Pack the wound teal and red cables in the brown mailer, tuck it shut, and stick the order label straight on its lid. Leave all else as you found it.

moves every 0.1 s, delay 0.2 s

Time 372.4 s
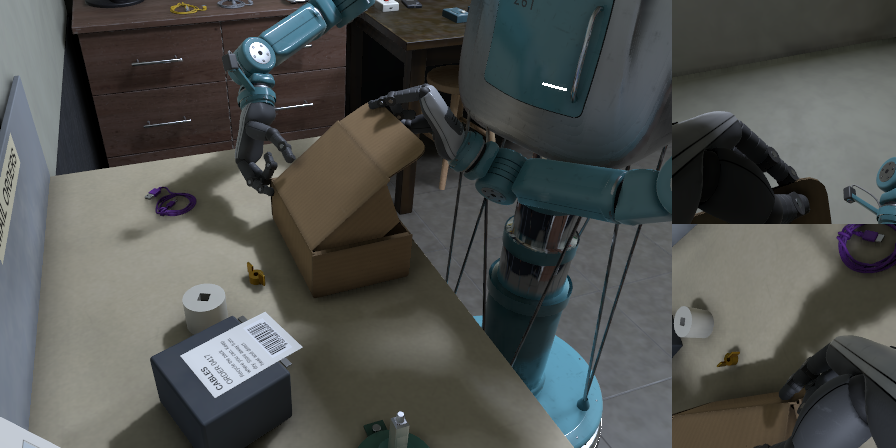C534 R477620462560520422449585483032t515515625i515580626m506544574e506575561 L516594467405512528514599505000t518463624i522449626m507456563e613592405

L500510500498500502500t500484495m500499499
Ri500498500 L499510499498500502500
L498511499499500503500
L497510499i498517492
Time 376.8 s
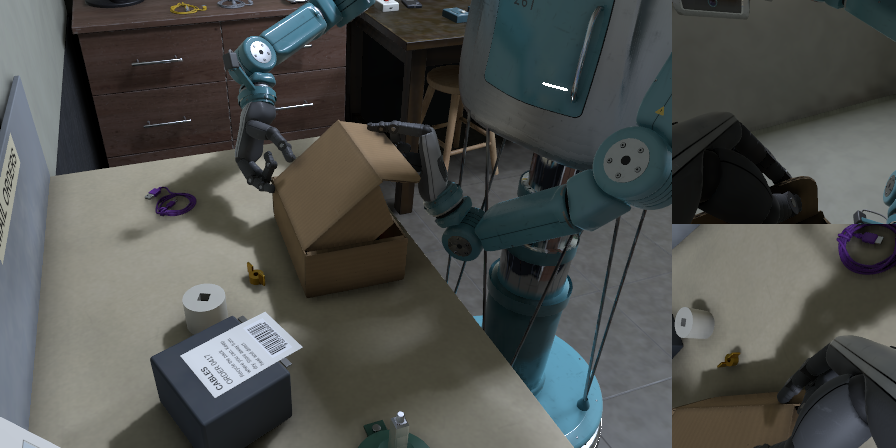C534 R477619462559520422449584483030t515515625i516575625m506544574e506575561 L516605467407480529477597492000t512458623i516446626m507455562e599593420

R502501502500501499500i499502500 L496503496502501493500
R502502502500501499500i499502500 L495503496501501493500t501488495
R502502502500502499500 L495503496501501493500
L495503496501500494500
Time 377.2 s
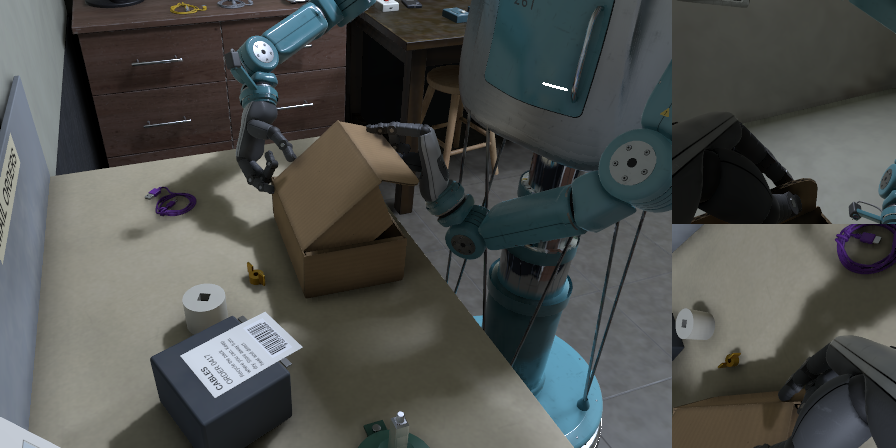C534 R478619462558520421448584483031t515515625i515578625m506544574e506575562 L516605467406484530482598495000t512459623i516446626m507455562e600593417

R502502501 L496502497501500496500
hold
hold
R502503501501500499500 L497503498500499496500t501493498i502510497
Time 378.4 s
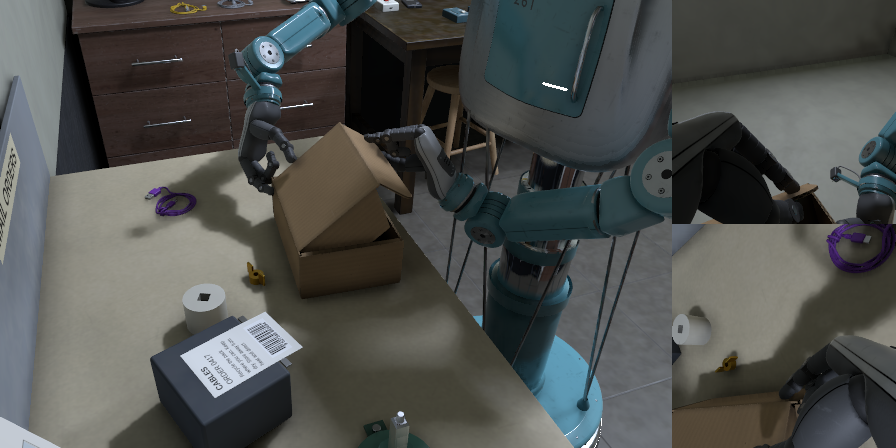C534 R478620463555521419447584486032t515515625i515580626m506544574e507575564 L516609466406509533510599503001t510465624i516443627m507455562e607592409

R502502501500499501500 L495508497503499486500t503516500i499474494m500501506
Ri499499499 L495507497504499486500t501506501i499477497m500500506
R502502500501499501500 L495506497504499486500i499485499
R502502500501499502500i499498499 L496505499504500485500i499496501m500500503
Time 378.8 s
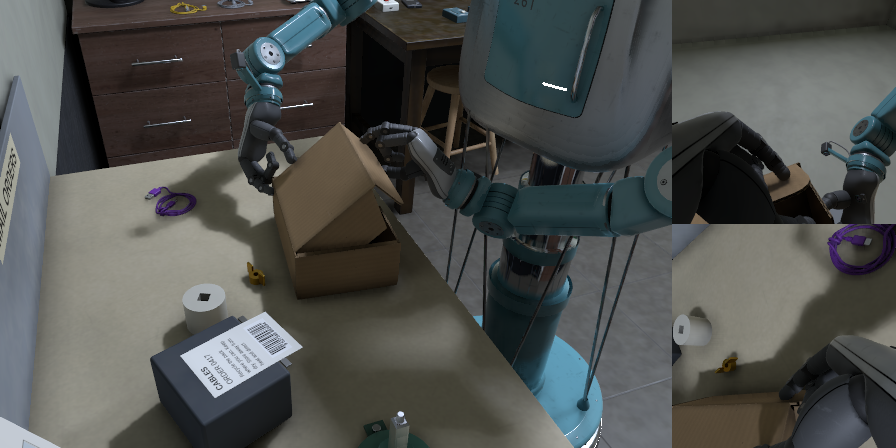C534 R478620463555521419445582485032t515515625i515579626m506544574e507575564 L515612465409522534526596506025t515481624i516428622m507456567e610592406

R502502500500499502500 L496505498504500485500i498502503
R502502500500499503500t498500500 L497505499504500486500i498507503
R502502500500499504500i500498500 L498506499503500488500i498509503
R502502501500499505500 L500508499502500489500i499511503
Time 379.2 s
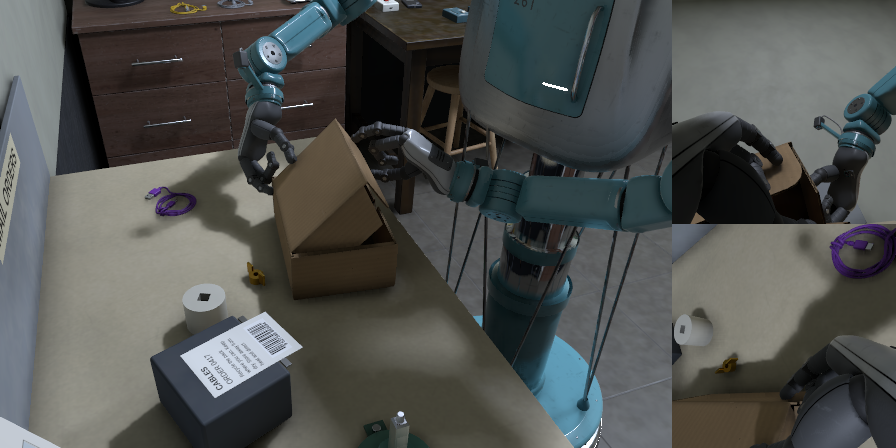C534 R478620463555523419443581484032t517514625i514580625m506544574e507575565 L514615465415539536546588512037t515484625i515408621m507456574e614592404

R502503501500499505500t497500499 L500508499502500491500i500511502
R503503501500499506500 L501508500502500493500i500509501
R503503501500498507500 L501509500502500494500i500507501
R503503501500498508500i500499501 L502509501502500494500i500504500
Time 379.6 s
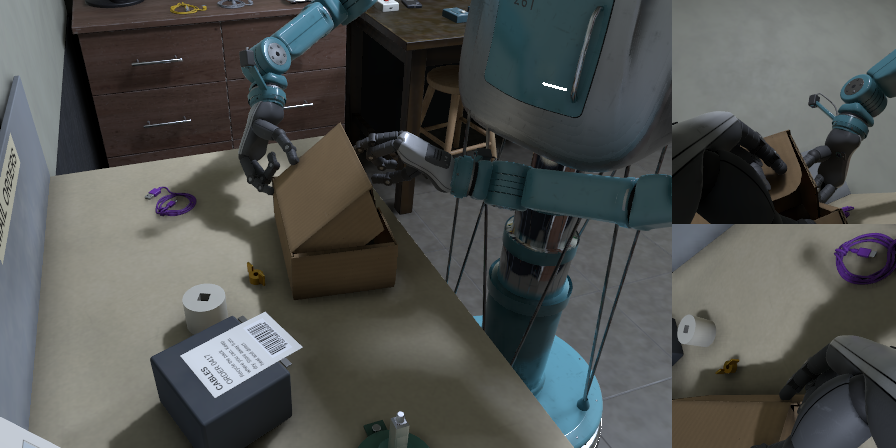C534 R478620463554526420438576483032t517514625i515579625m506544574e508575566 L515618465422549537558580515031t515483625i514419625m507457574e616592404

R503504501500498508500t496501500 L503510501501500495500
R503504501500498508500 L503510501501500495500i500499500
R503505501500498507500 L503509501501500495500
R502505501500498507500 L502507500501500496500i500496500
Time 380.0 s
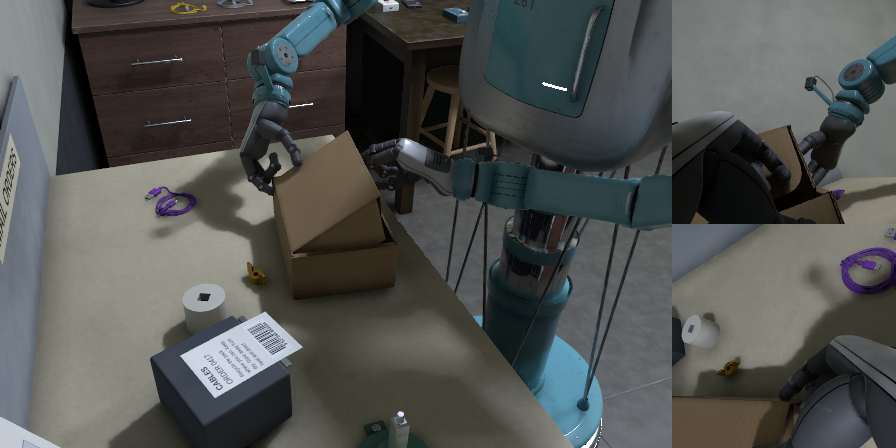C534 R479621463552532421430569481033t516513624i515578626m506544574e508575567 L516622465425554539564575517027t515483625i515427625m507457574e618592404

R503506501500498508500t495502500i500500499 L502504500i500496500
R503506501500499508500t494503500i500501499 L505500499i500495500
R503507501500499508500 L509495498i499494501
R503507501499499509500 L512493496i499494501
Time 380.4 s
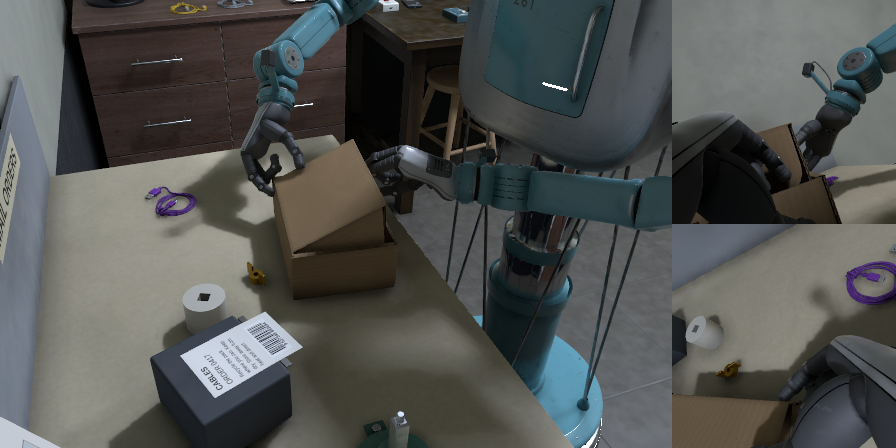C534 R479622463551536422425562479033t517513624i515578626m506544574e509575568 L517625465428558539567572518027t515483625i515427625m507457574e619593404

R504507501498500509500t492504500 L513490494i499494501
R503506502498500509500 L512488489i500499500
R503505502498500510500t492504499 L510485484i500501500
R502505501498500511500 L508483480500500500500
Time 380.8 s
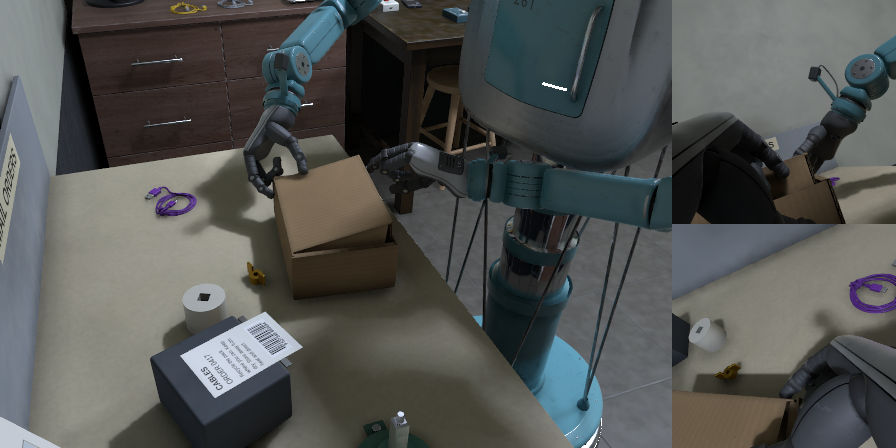C534 R480624463547540421417552477033t517513625i515579625m506544574e511576570 L522622464428558539568571518030t515483625i515422626m507457574e623592402

R502505501498500511500t492503499 L507483479
R502504502498500509500 L506486483
R502505502499500506500 L504490488
L502495493
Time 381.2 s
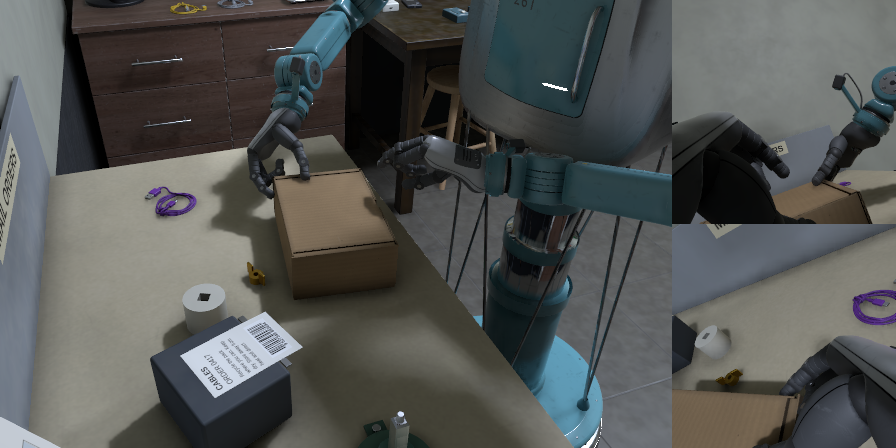C534 R481624463541544420411539476031t515515624i515579625m506544574e514578572 L526615456429558539568571518029t515483625i515422626m507457574e629587395

R501505501500499502500t493501499
hold
R501505501501500501500t492501499
hold
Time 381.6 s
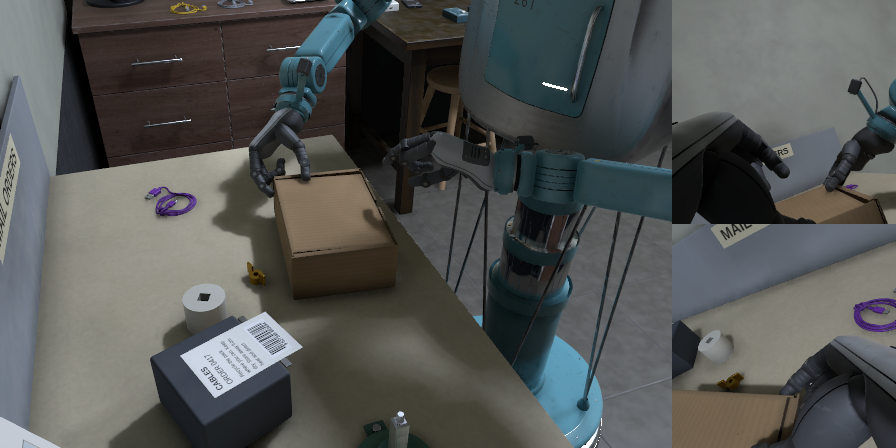C534 R481624464539544419409534475031t516515625i515579625m506544574e515579573 L527613452429558539568571518029t515483625i515422626m507457574e631585392

L500500500
R501504501t495503500i500498501 L499500499t500497500i500505500
R499499500t498508500i500492500 L497499493500498499500t500491500i500508500
R497493500t499512500i500488500 L493498484500495498500t500494499i500508499
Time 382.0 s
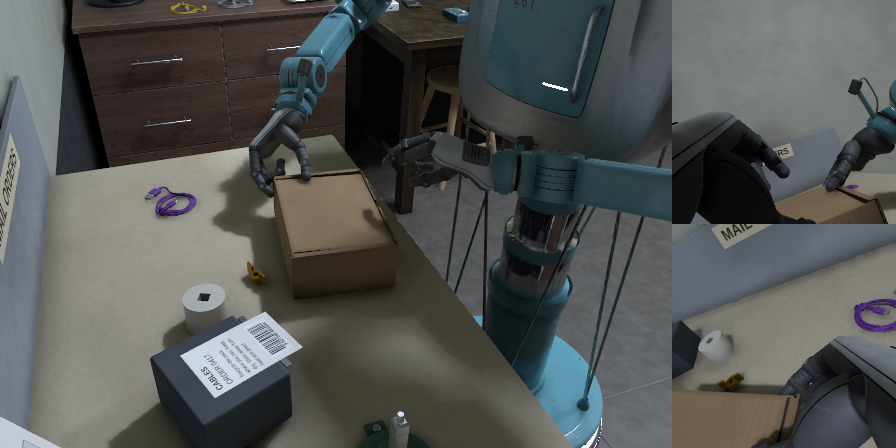C534 R481625464538544419409534475031t516515624i515579625m506544574e515579573 L527613452428558539568571518029t515483625i515423626m507457574e631585392

R495483500502500503500t499502500i500497500 L488497472499491496500t500495499i500507499e496493492
R497476500503500505500t501504499i501495499m500500499 L483496462499487495500t500495500e493490490
R502476501506499507500t501513497i502486497m500500497 L481495456499485494500t500497500e491489489
R507480502509499510500t501517496i502483496 L479494453498485494500t500497500e490489490
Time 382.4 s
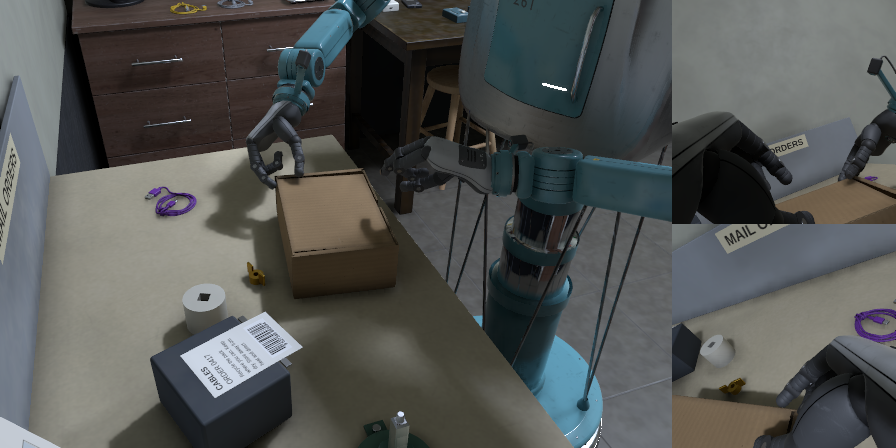C534 R480620464537547420408532476020t515522624i515572625m506544574e515578573 L523612444428561532569569524017t515476624i515431625m507457574e630583390

R511484504512499512500t500500501i500499501m500500502 L479495452498484494500t500498499i501504499e488489490
R513485504512500513500t500495502i499505502m500500503 L479495451498484494500t500499500i500501500
R513486504512500514500t500500501i500500501m500500501 L479494452498484494500t500497499i501503499
R514486504513499514500t500498501i499502501m500500501 L478494452498484494500t501492498i501507498m500500497
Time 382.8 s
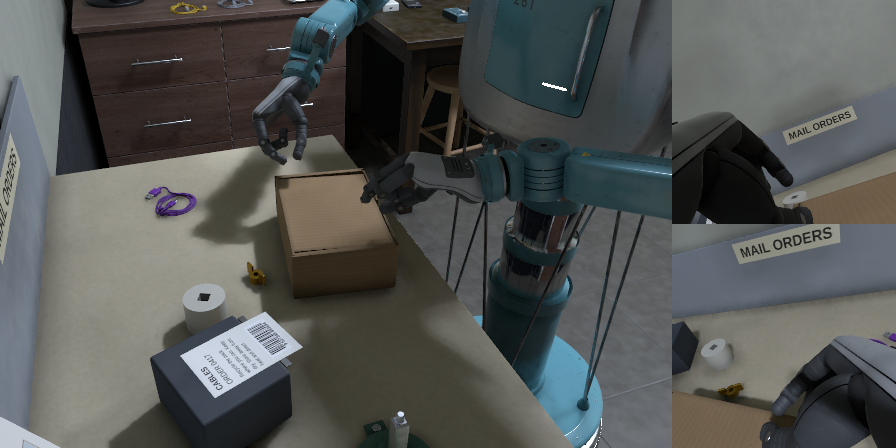C534 R483613465530563428405521479006t516532623i516562624m506543573e515577575 L515610423428568515567564538012t515473624i515434625m507457574e626579386

R514487504512499513500e495499495 L478494452499484494500t501488497i502512497e480490495
R512488504511499512500 L478494452499484494500i501509498m500500497e478488495
R509491503509499509500 L479494454498485494500t499507502i499493502m499500503e478489497
R507494501506499506500 L481495458498486494500t499510503m500500502e478492500
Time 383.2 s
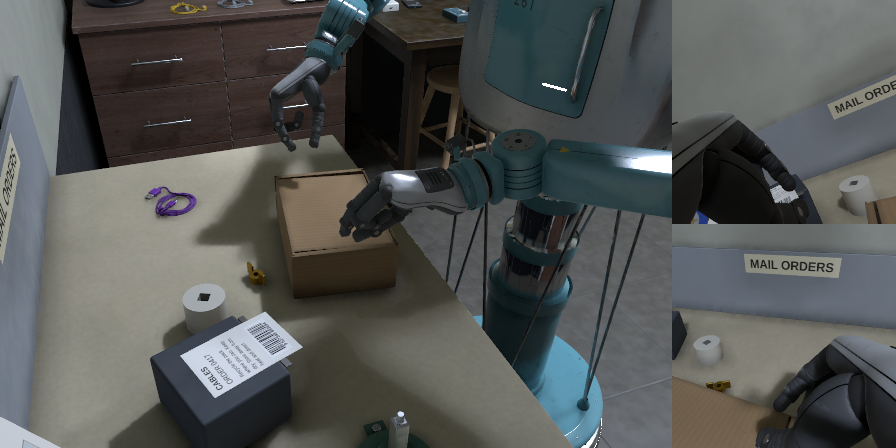C534 R488607468516579441402506481011t515528624i515565626m506543574e515578573 L505608402433574497562559552000t516464622i517443623m507457571e619575384

L486496468499489496500m500500502e483494501
R501500500501500501500 L490497479499493497500m500500501
L495499489
hold
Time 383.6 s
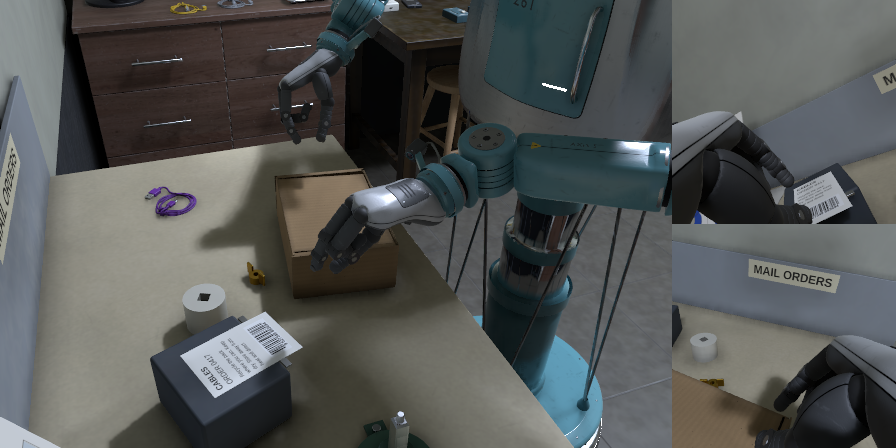C534 R490605468510584447402499480012t515528625i515566626m506543574e513578571 L499606386440578484556555561011t515472624i516434625m507457573e610571383

L500500500500499500500
hold
hold
L498506501498500502500
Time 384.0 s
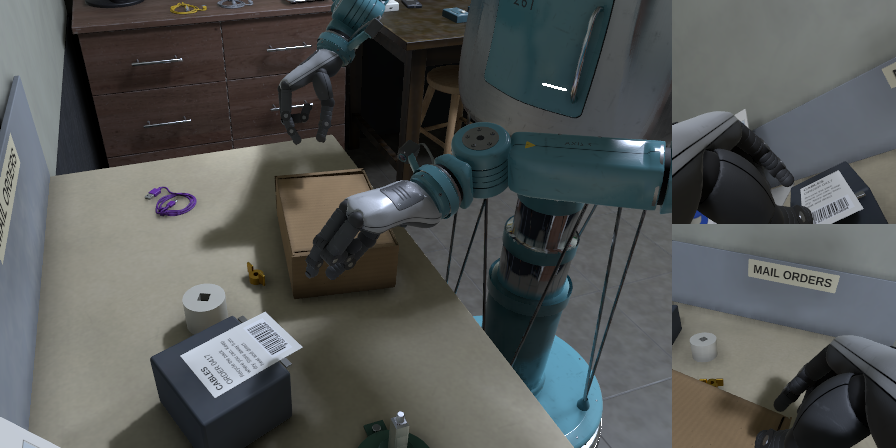C534 R490605468510584447402499480012t515528625i515566626m506543574e513578571 L498606384441579483555555562012t515473624i516434625m506457574e608570383

L494513500497500504500
L489523500494500508500
L486529499492500510500
L485531499492501510500e485519525
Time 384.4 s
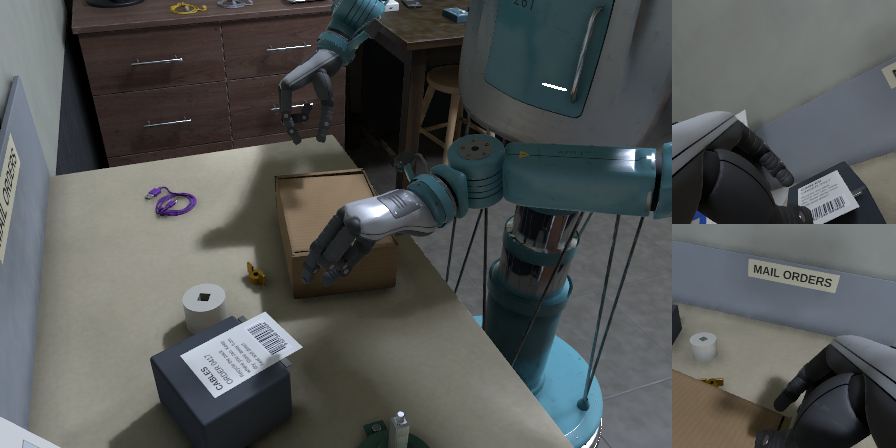C534 R490605468510584447402499480012t515528625i515566626m506543574e513578571 L496609384438576480553559561012t515473624i516434625m506457574e608573385

L484527496493501509500e481513523
L486520494495500506500e481507519
L487513492497500503500
L489505491
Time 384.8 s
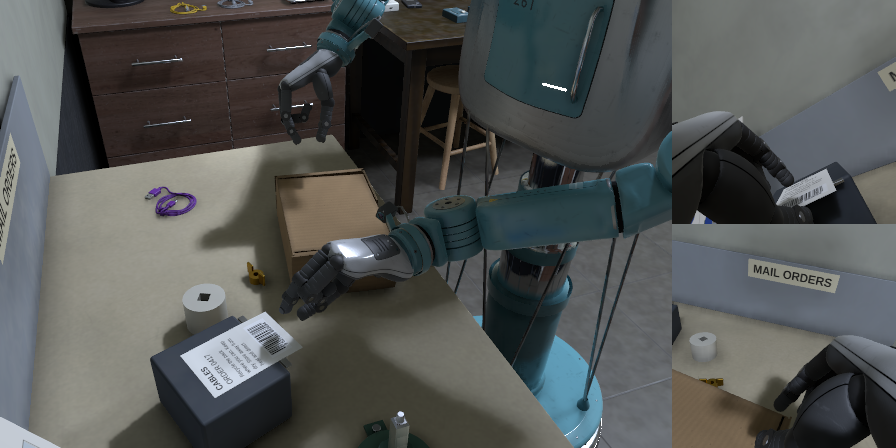C534 R490605468510584447402499480012t515528625i515566626m506543574e513578571 L489621382428564473545572553012t515473624i516434625m506457574e602580395

L490502492
L493500493
L495499495
hold
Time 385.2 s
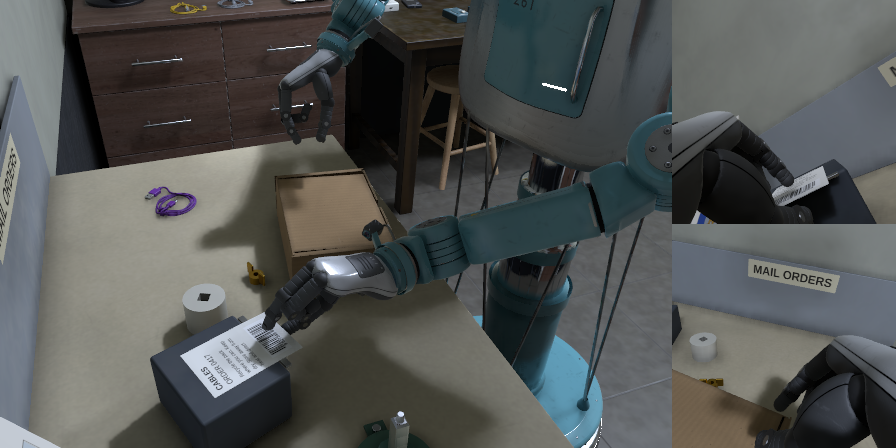C534 R490605468510584447402499480012t515528625i515566626m506543574e513578571 L484623379427563472544574552012t515473624i516434625m506457574e595580400

hold
hold
Lt500494500i500503500
hold
Lt500494500i500504500
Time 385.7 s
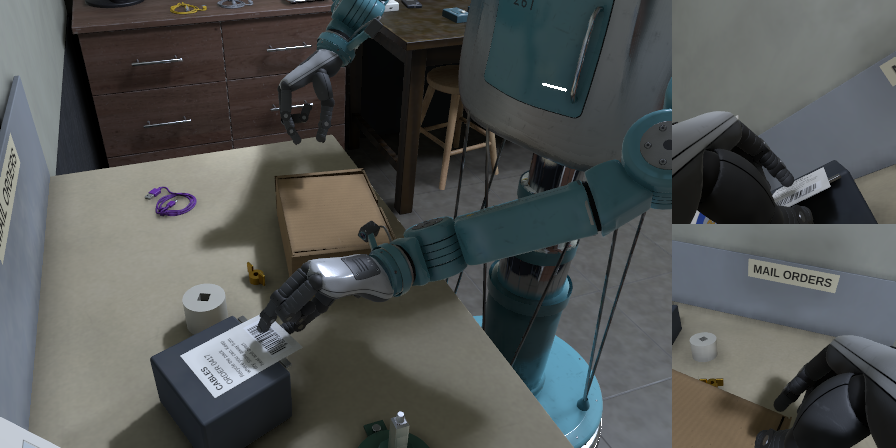C534 R490605468510584447402499480012t515528625i515566626m506543574e513578571 L484623378427563472544574552012t515473624i516434625m506457574e594580400

Lt500495500i500504500
Lt500495500i500504500
Lt500495500i500504500
Lt500495500i500504500
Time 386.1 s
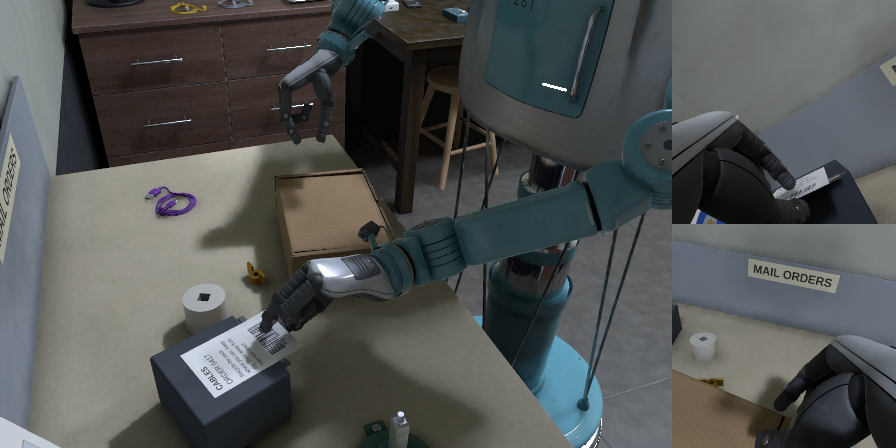C534 R490605468510584447402499480012t515528625i515566626m506543574e513578571 L484623378427563472544574552003t515465625i516438625m506457574e594580400

L500500500500500501500t500495500i501504500
Lt500495500i501504500
Li501505500
Lt500496499i500503499
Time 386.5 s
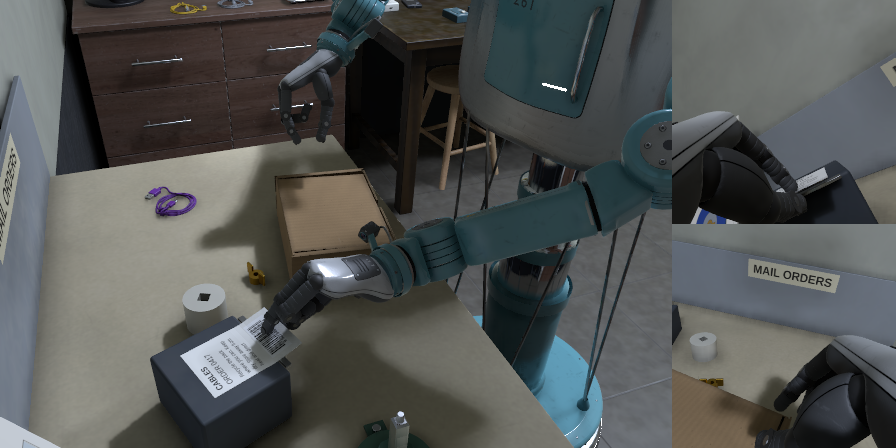C534 R490605468510584447402499480012t515528625i515566626m506543574e513578571 L484623378427562472543574552000t515460625i516442625m506457574e594580400

Lt501493497i501507497m500500498
Lt501489496i501510496m500500497
Lt501491496m500500497
L500500500i502511496m500500497
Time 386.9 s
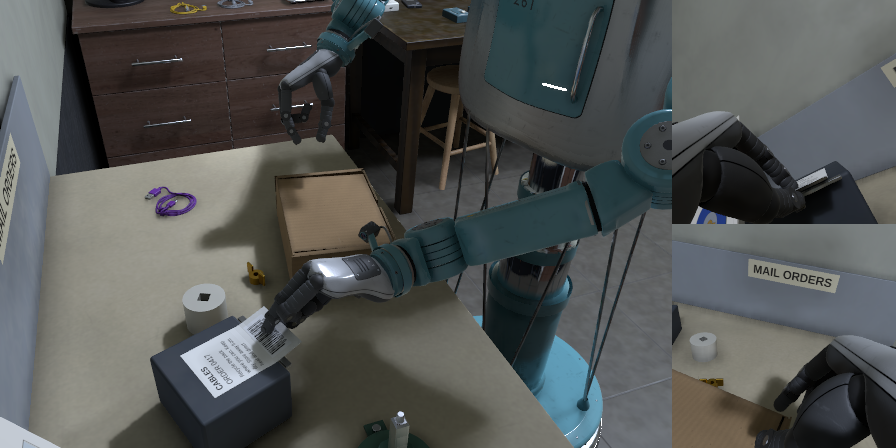C534 R490605468510584447402499480012t515528625i515566626m506543574e513578571 L484623378427562472543574552000t515458625i516443626m506457574e594580400

L500498500i502510496m500500497
L500494500m500500497
L500490500i501510496m500500497
L499486499499499500500
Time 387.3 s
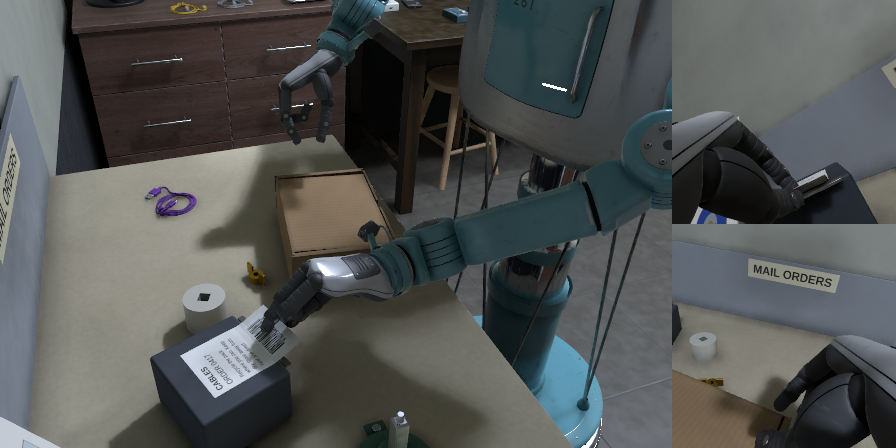C534 R490605468510584447402499480012t515528625i515566626m506543574e513578571 L484623378427562472543574552000t516456623i516444625m506456570e594580400

L498484498498499501500m500500497
L497481497498500503500
L496478496497500504500
L496472497497500505500i501508497m500500497
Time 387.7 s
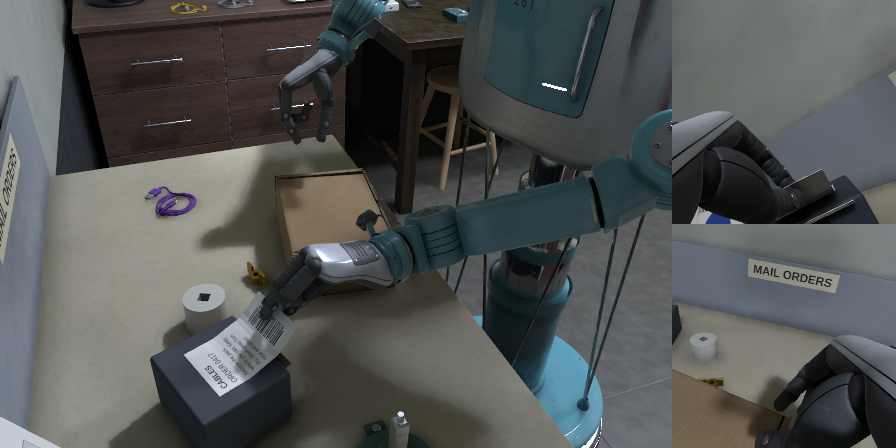C534 R490605468510584447402499480012t515528625i515566626m506543574e513578571 L483617377427561470542575551000t516456623i516445624m506456566e595579398

L497465498496500505500e503491489
L499464499496500505500e504490488
L500470500497500504500m500499499
L500481500498500502500
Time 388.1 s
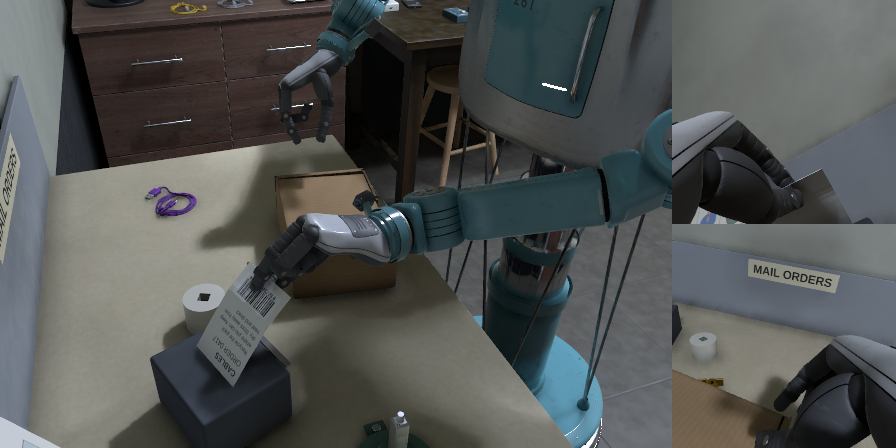C534 R490605468510584447402499480012t515528625i515566626m506543574e513578571 L481603376423554467536580547000t516456623i516445624m506456563e596576395

L500491500499500501500
hold
L500500500
hold
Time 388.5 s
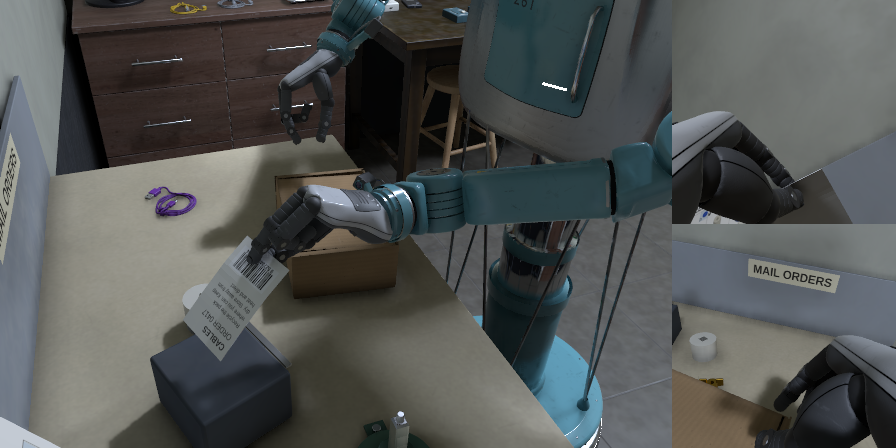C534 R490605468510584447402499480012t515528625i515566626m506543574e513578571 L481596376421551466534582545000t516456623i516445624m506455563e597574392

L501500504500501500500
L504501511500503500500
L508502522500505500500
L512502535500508500500
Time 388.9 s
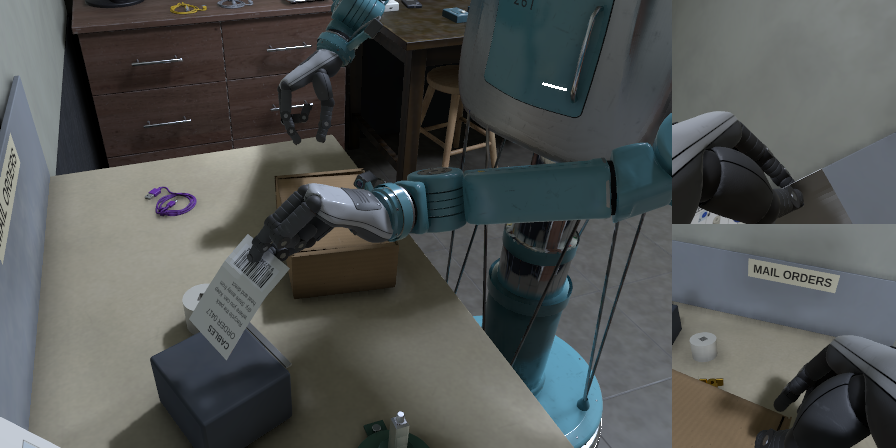C534 R490605468510584447402499480012t515528625i515566626m506543574e514578571 L482596377421551467534583545000t516456623i516445624m506455563e597574392

L515502545500510500500e514505496
L516502549500510500500
L516502550500511500500
L517502550500512500500
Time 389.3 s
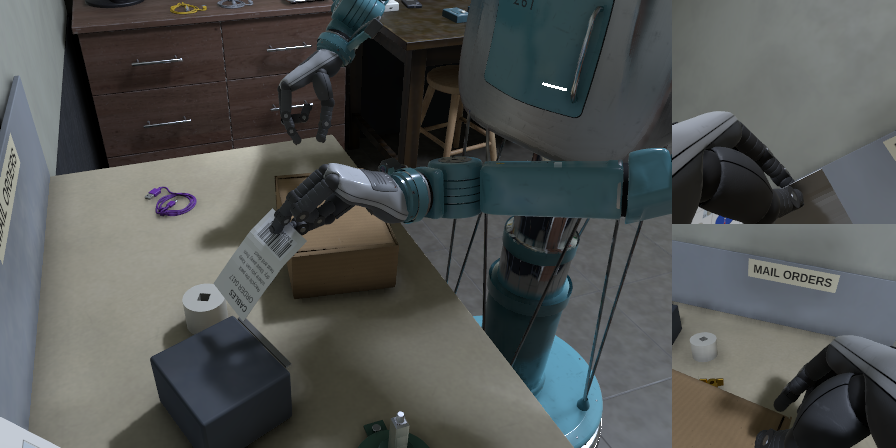C534 R490605468510584447402499480012t515528625i515566626m506543574e513578571 L487597393417551476540582540000t516456623i516445624m506455563e602576391

L517502550500512500500e509505501
L517502551500511500500e506505502
R500501499 L516502550500511500500e504506504
R500502498 L516503551500512500500e504507506
